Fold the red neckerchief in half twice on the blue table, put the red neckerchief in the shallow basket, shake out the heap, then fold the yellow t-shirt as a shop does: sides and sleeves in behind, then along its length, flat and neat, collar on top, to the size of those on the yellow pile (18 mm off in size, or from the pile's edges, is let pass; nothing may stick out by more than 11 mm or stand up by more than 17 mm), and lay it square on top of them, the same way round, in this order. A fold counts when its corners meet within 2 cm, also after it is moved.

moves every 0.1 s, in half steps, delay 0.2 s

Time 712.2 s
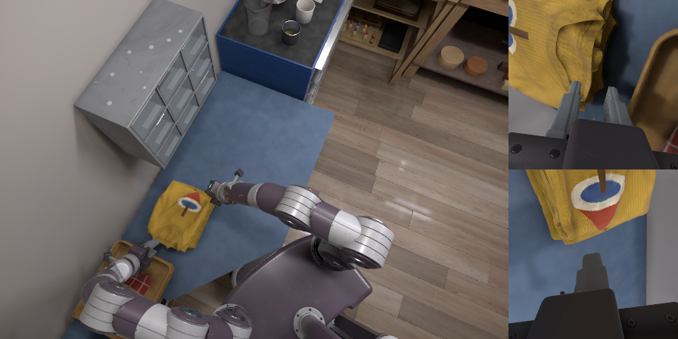C570 R459763323452585522423447536000e528662288 L407771274523586545464551422042e426662236

L490460473496500502500
L490464476494500501507
L492470480494502501500
L498478486
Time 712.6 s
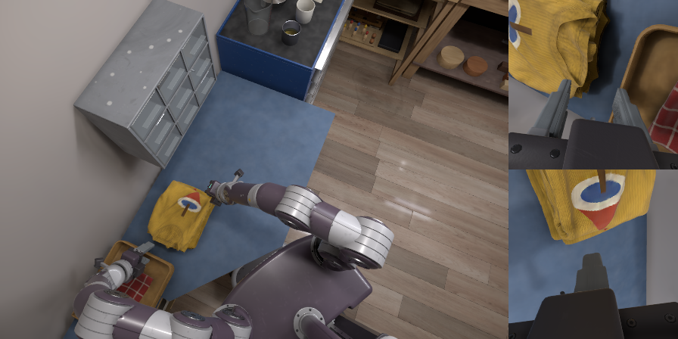C570 R459763323452585522423447536000e528662288 L405764270522588543463548420060e428656233

hold
L501496498
hold
L503498500
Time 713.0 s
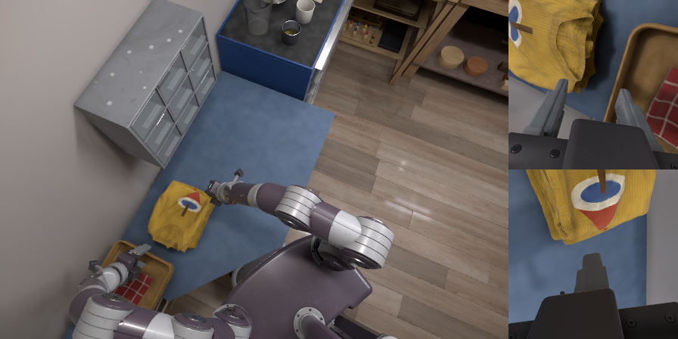C570 R459763323452585522423447536000e528662288 L404761268522588541463547420060e429654232

R490500498
R465504498
R445508495
R430510495
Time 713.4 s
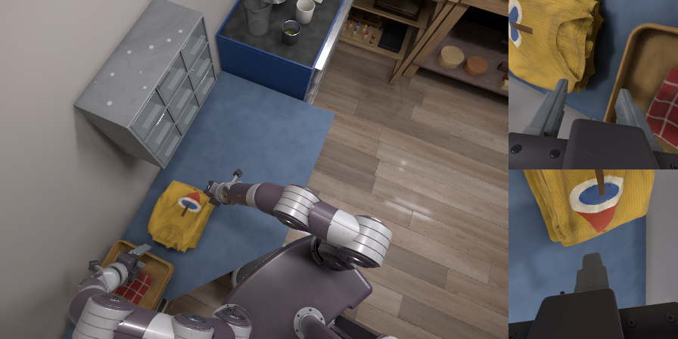C570 R456763323452585522423447536000e524662290 L404761268522588541463547420060e429654232

R429512494
R433512492
R442512491
R457514495
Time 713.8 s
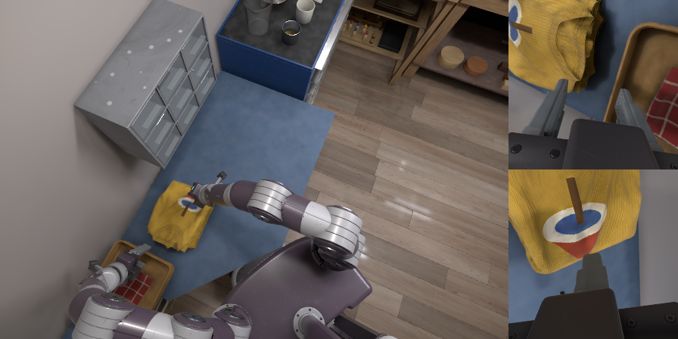C570 R441767321453585522423448536000e508662293 L404761268522588541463547420060e429654232

R473516496
R488516496
R497520498
R500522497
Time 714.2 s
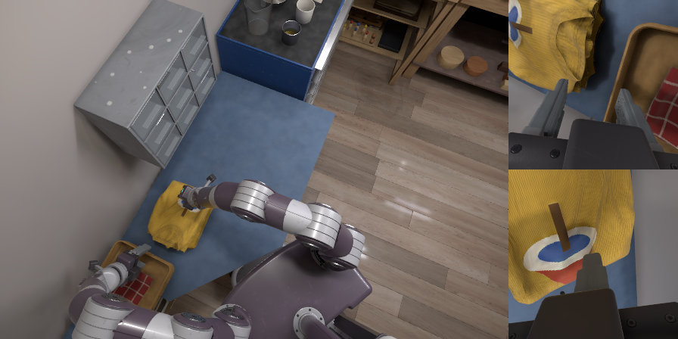C570 R434771320452585522423447536000e501666293 L404761268522588541463547420060e429654232

R500524497
R500524497
R501522498
R503516500
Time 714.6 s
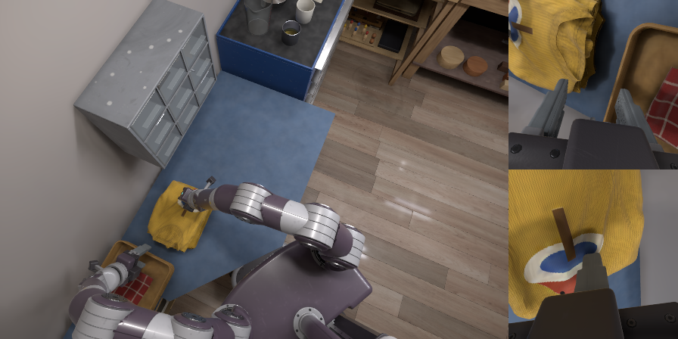C570 R433776320452585522423447536000e501672293 L404761268522588541463547420060e429654232

R503510500
hold
hold
hold
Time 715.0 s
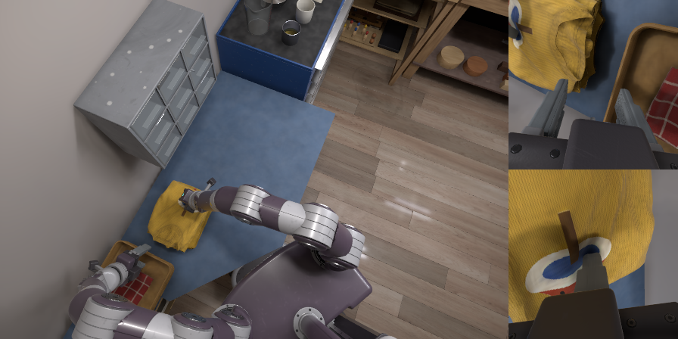C570 R433779320452585522423447536000e501675293 L404761268522588541463547420060e429654232

R503500500
R503502500
hold
hold
hold
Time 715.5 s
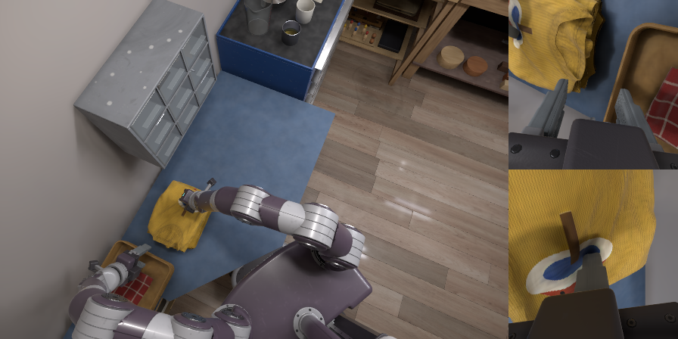C570 R433780320452585522423447536000e501675293 L404761268522588541463547420060e429654232

R503500500
R503502500
hold
R503500500
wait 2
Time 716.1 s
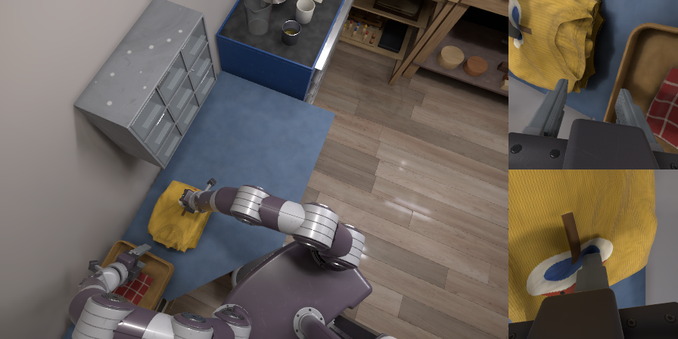C570 R433780320452585522423447536000e501675293 L404761268522588541463547420060e429654232

R503500500
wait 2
R503500502
R505500503
R507500505
R505498506
R505498506
hold
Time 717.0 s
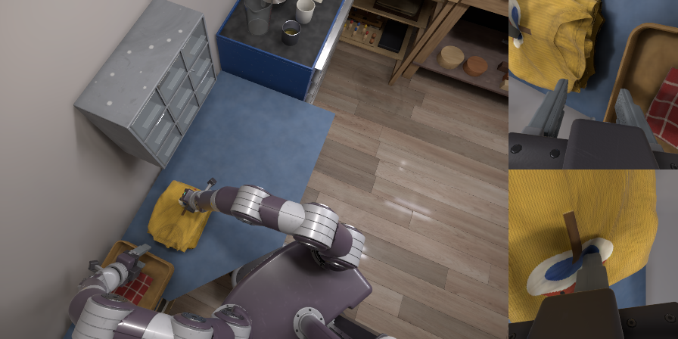C570 R433780321452585522423447536000e501676293 L404761268522588541463547420060e429654232

R505500503
hold
hold
hold
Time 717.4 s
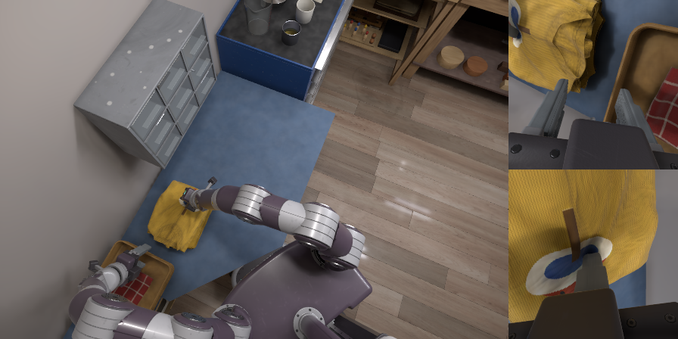C570 R434780322452585522423447536000e502676294 L404761268522588541463547420060e429654232

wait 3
R502498497
R499498494
R500498493
R499498492
hold
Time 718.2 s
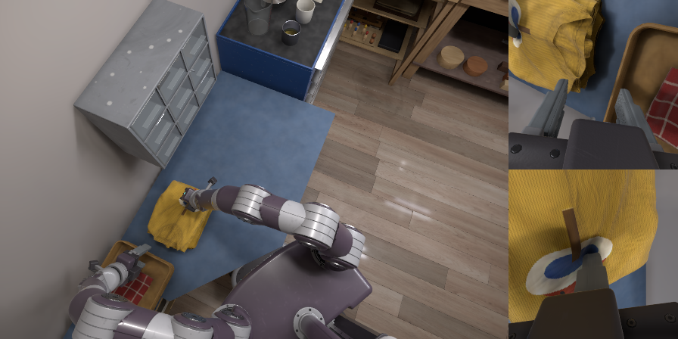C570 R433780321452585522423447536000e501676293 L404761268522588541463547420060e429654232

R501496496
R502490497
R504482498
R503470500
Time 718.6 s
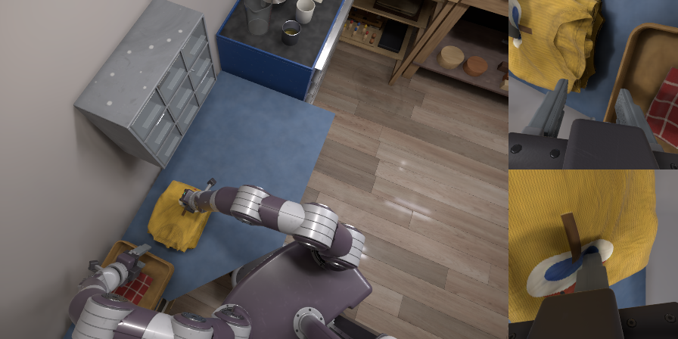C570 R433780320452585522423447536000e501675293 L404761268522588541463547420060e429654232

R504464501
R504466501
R504472501
R504482501
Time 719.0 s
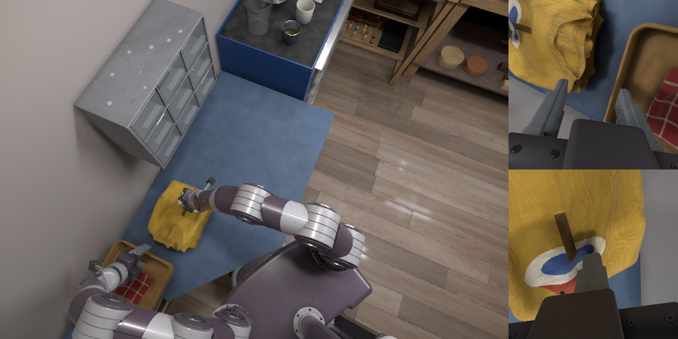C570 R433773320452585522423447536000e501669293 L404761268522588541463547420060e429654232

hold
hold
hold
R504498501497504500500
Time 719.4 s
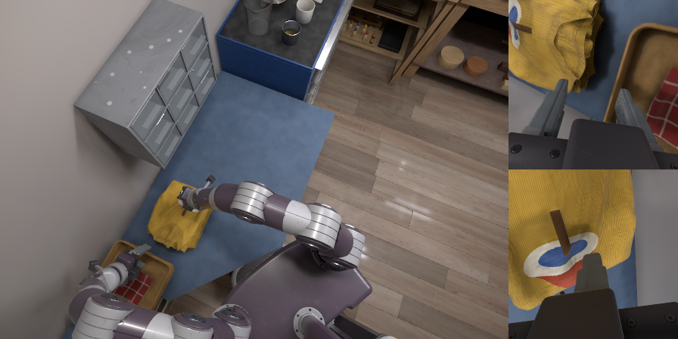C570 R434771320452585522423447536000e501667293 L404761268522588541463547420060e429654232

R507498505494510498510
R507498507492512497507
R508498506490514498500
R508498506488514496504
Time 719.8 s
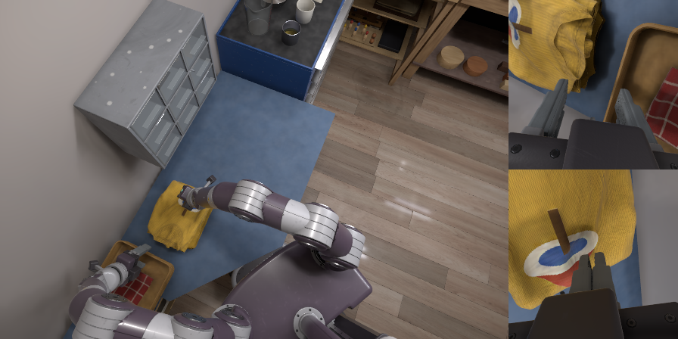C570 R434771321454586522425450542004e499665294 L404761268522588541463547420060e429654232

R508498506488514496500
R507500505494510498500
R503496502
R503496500500502500500
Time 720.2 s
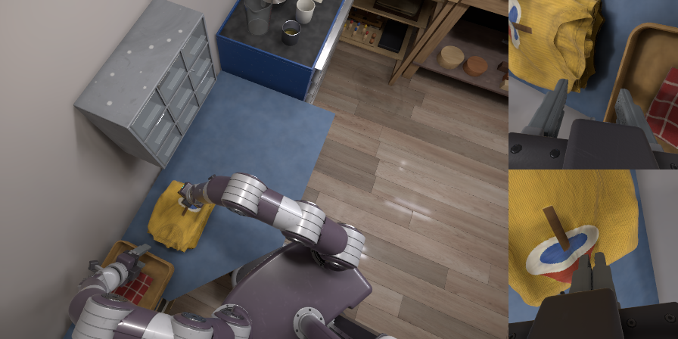C570 R435771322458589519428455553006e496662297 L404761268522588541463547420060e429654232

hold
hold
hold
Re506506499
Re506506499
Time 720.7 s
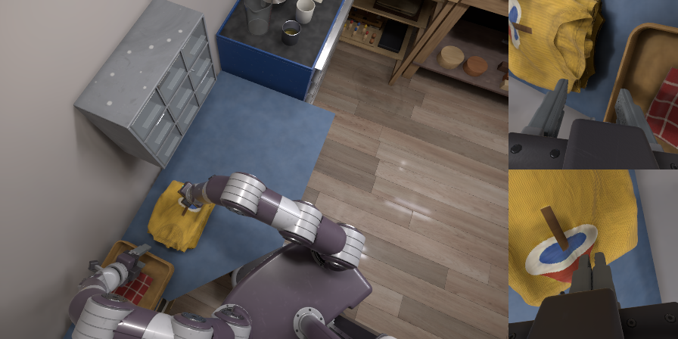C570 R435771322458589520429455554006e496662297 L404761268522588541463547420060e429654232

Re506506499
R503498500e510510497
Re512510496
R502498501e513512495
Re517516493
R503496500500500500500e520516492
Re524520490
R503498500e531526487
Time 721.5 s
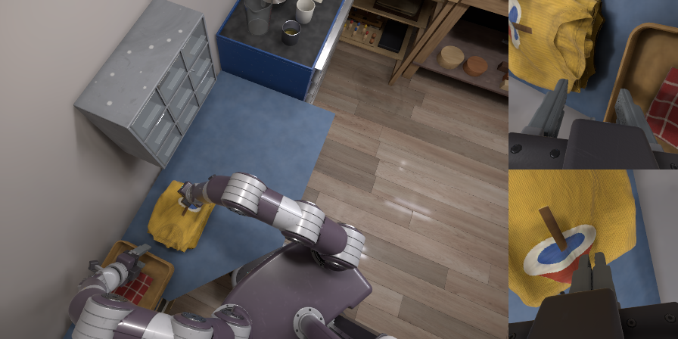C570 R435771322458589520429454554006e496662297 L404761268522588541463547420060e429654232

Re539534483
R506498502497504498503e543538484
R508498506491512496500
R511496508485520494503e536532494 Le506504499
R510500510483524493500
R513498509478524490503e541542494 Le506506499
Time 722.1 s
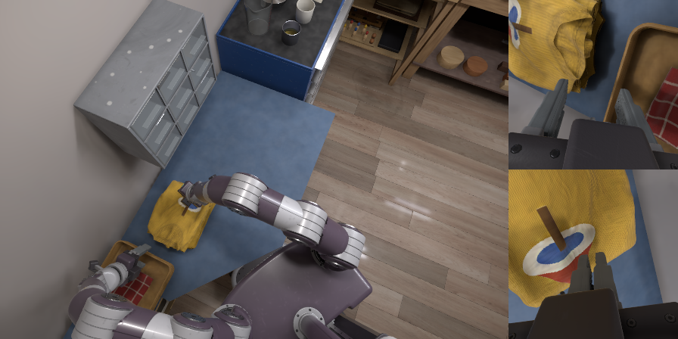C570 R436771323459589519434457561011e496662298 L404761268522588541462547420060e429653232

R509496511475524487500e543546498
R509498511473524483503e507516517
R506488512467524481500
R508494496455526483503
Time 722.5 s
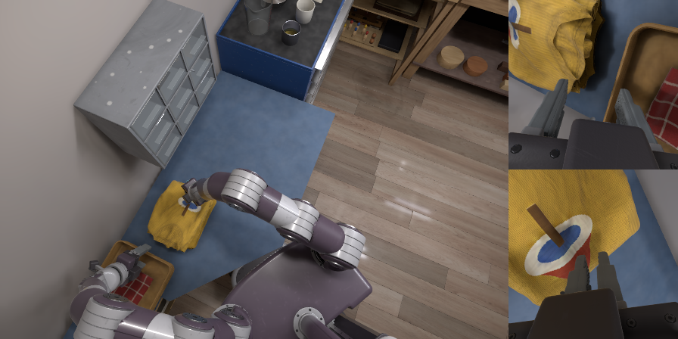C570 R438771326462590520446460574017e497662299 L404761268522588541463547420060e430654231

R500494486451528493500e506518526
R501494496465530498503e504518522
R511498508477530494500
R512498511479528495503e502516521
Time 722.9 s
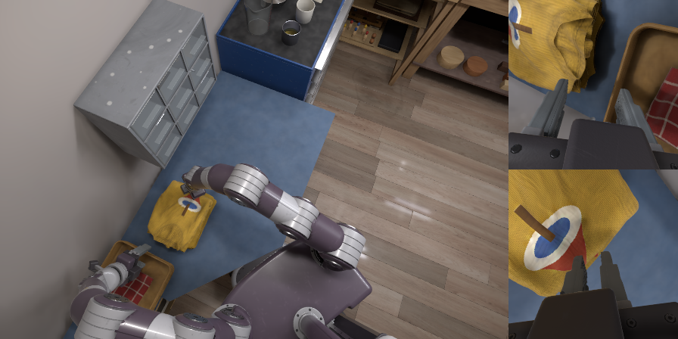C570 R440771328473596504459485590023e498665304 L404762268522588541463547420060e430654231

R512498511479528495500e504516522
R512498511480528493503e502518521
R512498511480528493500e504518522
R512498511479528495503e504520522
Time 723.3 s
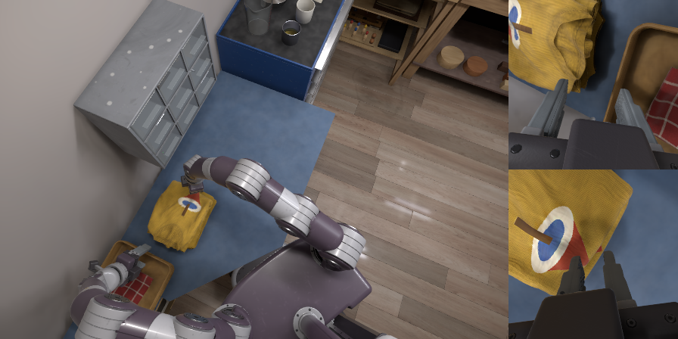C570 R442770330478597494479501598029e499668308 L404761268522588541463547420060e430654231

R512498511479526495500e505520521
R510498510482524495503e505520521
R512498511483524496500e505518518
R510498510483524496500e505518518
